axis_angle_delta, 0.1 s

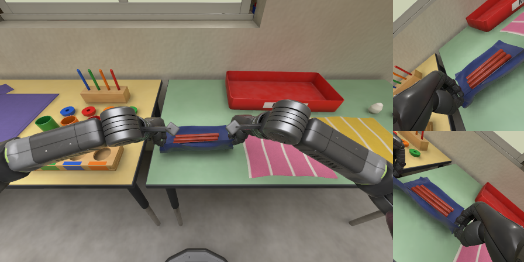R 474 -124 99, 2 11 -99, 98 19 4, 0, tips 15 45 122, 21 56 125, 4 55 124, -13 52 122, -27 54 109. L 482 120 82, 3 -7 -100, -100 8 -3, 0, tips 15 -44 122, 21 -56 125, 4 -54 124, -13 -51 122, -27 -54 109. Base. Head 0 40. Camera 141 0 512, 68 0 -74, 0 -100 0

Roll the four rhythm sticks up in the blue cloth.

right position: -1.7 0.0 -1.0; rotation: 0.20 -0.58 0.79 2.5; thumb: 0.1 0.5 -0.2; index: -0.1 -0.5 -0.1; middle: 0.0 0.0 0.0; ring: 0.0 0.1 0.0; little: 0.0 0.0 0.0
left position: -1.4 0.0 -0.8; rotation: 0.00 -0.89 -0.46 1.1; thumb: 0.1 -0.7 -0.3; index: 0.0 0.7 -0.3; middle: 0.0 0.0 0.0; ring: 0.0 -0.1 0.0; little: 0.0 -0.1 0.0
